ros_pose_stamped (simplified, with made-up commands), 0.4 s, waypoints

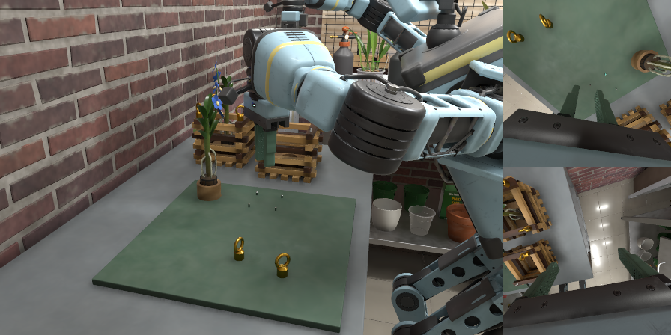R 534 -284 287, 0 0 -100, 0 -100 0, 110. L 457 306 147, 0 0 -100, 64 -77 0, 30. Base. Camera 253 1066 433, 27 -89 -36, -96 -29 0
right_pose: {position: {x: 0.5336, y: -0.2838, z: 0.2867}, orientation: {x: -1.000, y: 0.000, z: 0.000, w: 0.000}}
right_gripper: {position: 0.1100}
left_pose: {position: {x: 0.4568, y: 0.3059, z: 0.1468}, orientation: {x: 0.941, y: 0.337, z: -0.001, w: 0.000}}
left_gripper: {position: 0.0295}
base: {forward: 0.0000, left: 0.0000, turn_left: 0.000}

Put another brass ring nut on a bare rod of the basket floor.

left_pose: {position: {x: 0.4709, y: 0.4658, z: 0.1042}, orientation: {x: 0.833, y: 0.554, z: -0.001, w: 0.000}}
base: {forward: 0.0000, left: -0.0001, turn_left: 0.000}
